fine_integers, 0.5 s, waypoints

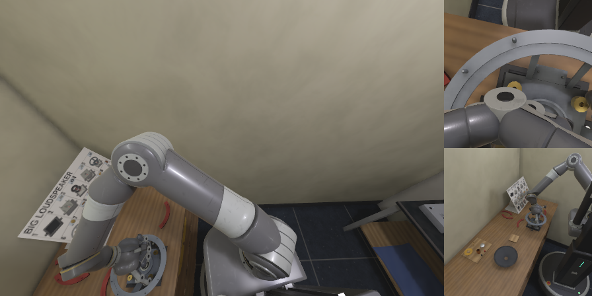R 157 421 71, 5 -40 -92, -100 -1 -5, 38, tips 0 30 122, 30 -53 60, 0 92 176, -30 -54 58. Base. Camera 16 140 865, 64 -13 -75, -20 -98 0
15676,42065,7146,20160,-20187,4673,3826,0,3021,12235,3034,-5326,6048,0,9176,17602,-3034,-5450,5797,0,0,0

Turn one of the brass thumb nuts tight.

15811,44130,8679,20105,-20294,4670,2106,0,2929,12093,3034,-5271,5935,0,7256,18225,-3034,-5419,5662,41,1,-2
